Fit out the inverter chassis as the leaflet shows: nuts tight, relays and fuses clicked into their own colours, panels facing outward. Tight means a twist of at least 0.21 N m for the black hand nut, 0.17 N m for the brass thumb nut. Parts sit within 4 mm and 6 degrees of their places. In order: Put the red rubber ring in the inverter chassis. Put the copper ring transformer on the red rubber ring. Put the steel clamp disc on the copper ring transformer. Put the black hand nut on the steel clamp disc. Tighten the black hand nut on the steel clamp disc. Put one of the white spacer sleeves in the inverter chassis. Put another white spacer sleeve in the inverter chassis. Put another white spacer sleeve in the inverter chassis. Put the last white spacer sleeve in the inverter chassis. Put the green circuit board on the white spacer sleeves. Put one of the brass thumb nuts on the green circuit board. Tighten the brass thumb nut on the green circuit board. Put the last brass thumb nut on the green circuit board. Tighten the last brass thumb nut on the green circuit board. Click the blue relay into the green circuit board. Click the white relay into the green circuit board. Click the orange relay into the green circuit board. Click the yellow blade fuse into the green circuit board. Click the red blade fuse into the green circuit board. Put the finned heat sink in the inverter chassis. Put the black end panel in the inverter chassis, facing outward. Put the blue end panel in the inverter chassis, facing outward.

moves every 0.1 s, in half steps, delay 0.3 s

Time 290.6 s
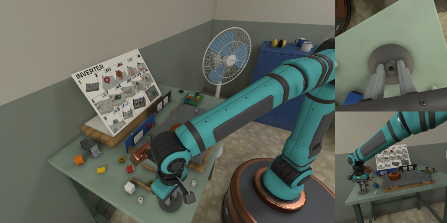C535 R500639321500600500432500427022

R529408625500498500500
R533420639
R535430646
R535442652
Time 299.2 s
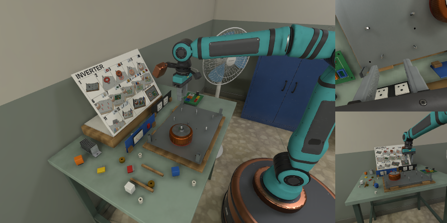C535 R518610439500600499448499415044

R519528662501484498500
R518534660503484500500
R519542659503484500500
R517552652503484500500
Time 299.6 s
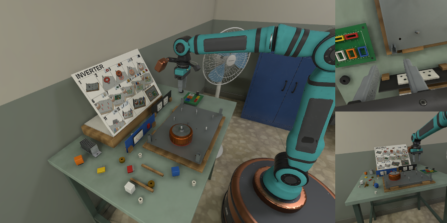C535 R520613466500600499457499410044

R515562642503486500500
R513570617502488501500
R511576589502492501500
R507572553
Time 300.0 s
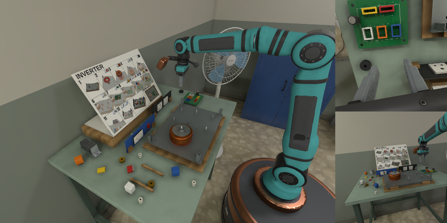C535 R523620492500600499465499406044

R503566527501498498500
R502556510
R502546501
R501534498
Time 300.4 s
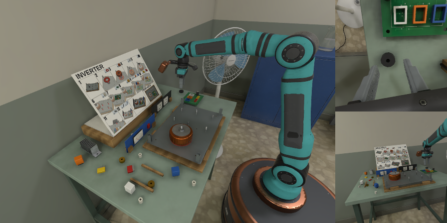C535 R524632506500600499469499405044

R501524498
R501514498
R501506498
hold
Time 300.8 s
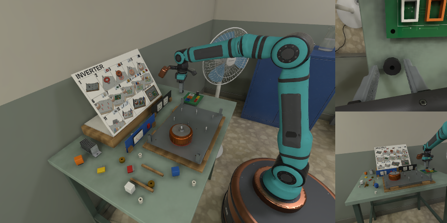C535 R524640507501600500469500405044

hold
hold
hold
hold
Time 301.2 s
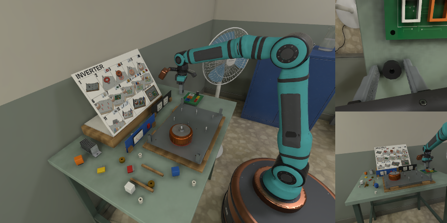C535 R524642507501600500469500405044

hold
hold
R498498499
R498498499500500500477
hold
hold
R500496500
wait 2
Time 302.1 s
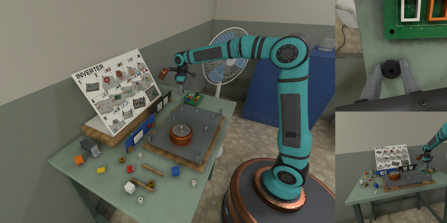C535 R524642507501600500469500405030

R501498498
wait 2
R502478494502498501500
R505456488502496501500
R511430457500484500500
R518420423500472500500
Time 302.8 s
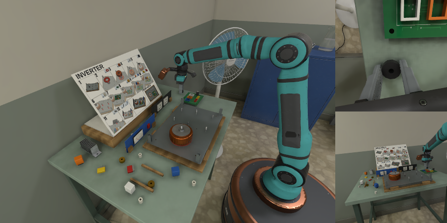C535 R523642507501600500469500405030

R523422391500460500500
R523432372500452500500
R518442363499448502500
R511452359497444500500
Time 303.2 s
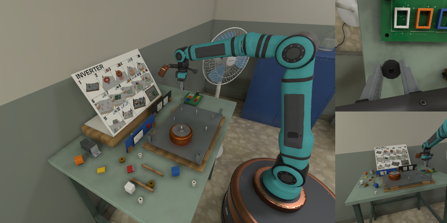C535 R525631499500600500479500402029

R504458358497442500500
R498464358498440499500
R492468359498440499500
R488470358499438502500
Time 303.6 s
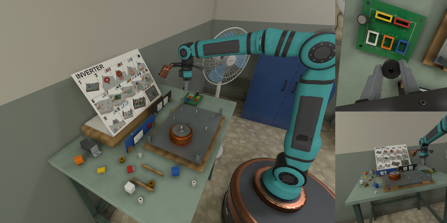C535 R528622476500600500510500400029

R482474358497438500500
R478476360497438500500
R474480362497436500500
R470482363497436500500
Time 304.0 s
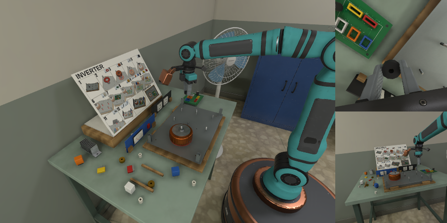C535 R527617453500600501544501410029

R469484362499436502500
R466486362499436502500
R467488361499434502500
R469490362498436499500
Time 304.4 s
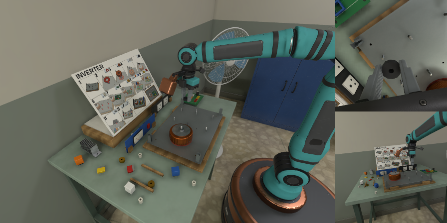C535 R522614430500600500573500432029

R473492366498438499500
R477496374498442499500
R483500391497450500500
R488504410497460500500
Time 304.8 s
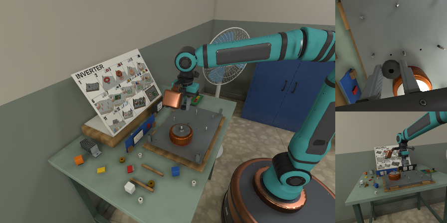C535 R517612407500600501593500463029

R492506435497472500500
R497508458497482500500
R498506477500490500500
hold
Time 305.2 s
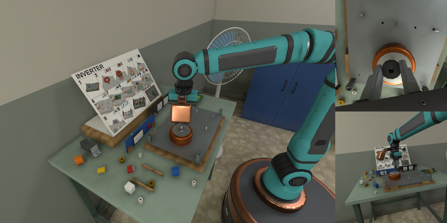C535 R514612390500600500600500490029

R501498496500498500500
hold
hold
hold
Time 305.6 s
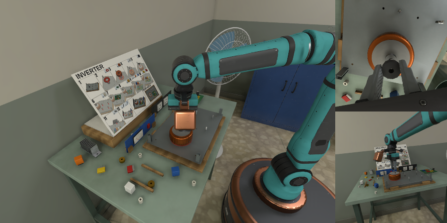C535 R513614386500600500600500496029

R504498501502500501500
R503502503504500501500
R503504503506500500500
R503506503
R502508501
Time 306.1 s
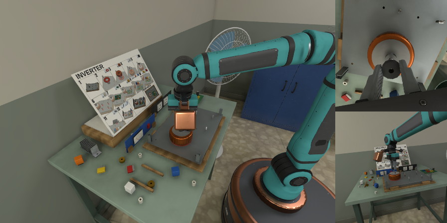C535 R514614386500600501600500497029

R503510500
R503510500
R503510500
R503510500
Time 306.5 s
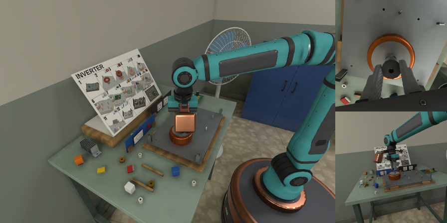C535 R513616386501600502600499497029

R503510500
R503508500
hold
hold
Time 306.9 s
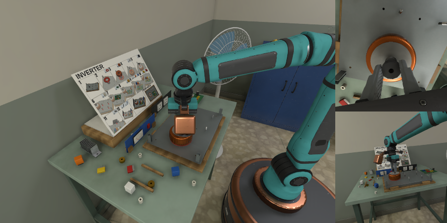C535 R513618386501600502600500497029

hold
hold
R503498500500530500500
R503498500500560500500
R504498498500596500500
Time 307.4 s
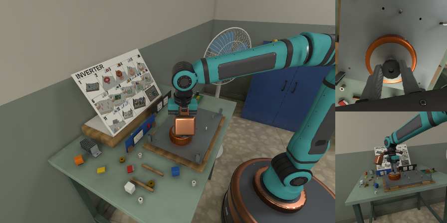C535 R513618386501600502600499497029

R504498498500616500500
R504498498500628500500
R504498498500634500500
R504498498502634501500
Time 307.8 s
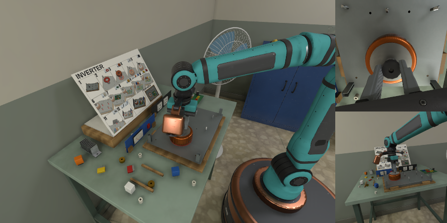C535 R514618386502600502588499453029

R504498498502636501500
R504498498502634501500
R503498497502636501500
R503498497500634500500
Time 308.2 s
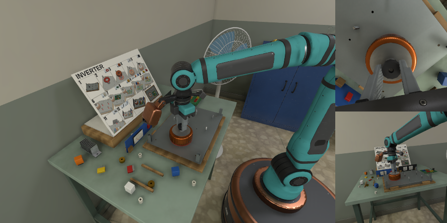C535 R514618386503600500530499405029

R503498497500634500500
R503498497500634500500
R503498497500636500500
R501498498501636498500
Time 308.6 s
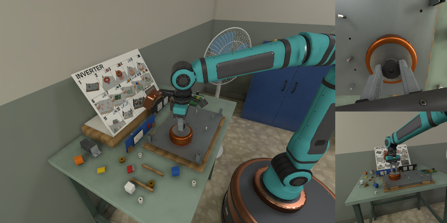C535 R514618386502600498454499411029

R501498498501636498500
R501498498500634500500
R501498498500634500500
R501498498500634500500
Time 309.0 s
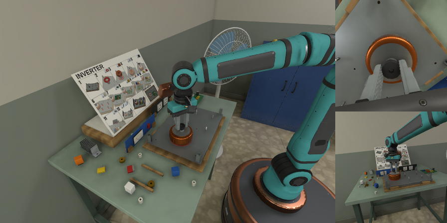C535 R514618386500600498404499471029

R501496498500634500500
R501496498500636500500
R501496498500632500500
R503496500500620500500
